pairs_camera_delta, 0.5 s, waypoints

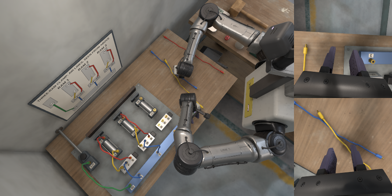R 207 -174 1149, 1 -12 99, 100 3 -1, 36. L 273 118 1064, 33 62 71, -75 63 -20, 36. Base. Camera 1170, 0 -31 -95

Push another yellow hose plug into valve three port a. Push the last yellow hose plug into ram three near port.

R: position x=-51 y=-90 z=+67 rotation rx=+23.9 ry=-11.1 rz=-20.9 | L: position x=+75 y=-70 z=+60 rotation rx=-16.5 ry=+14.1 rz=-3.3 | base forward=+0 left=+0 turn_left=+0.0
